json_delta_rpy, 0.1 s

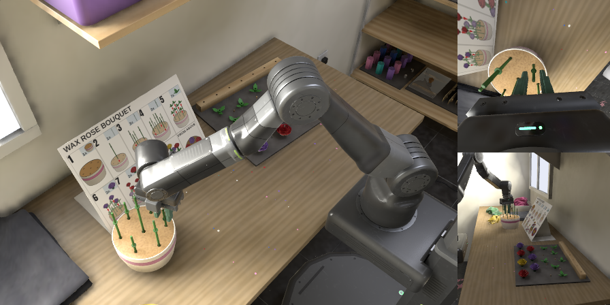R 463 463 973, 0 0 -100, -91 -41 0, 24. Base. Camera -121 824 1988, 45 -47 -76, -72 -69 0

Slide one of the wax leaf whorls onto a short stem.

{}
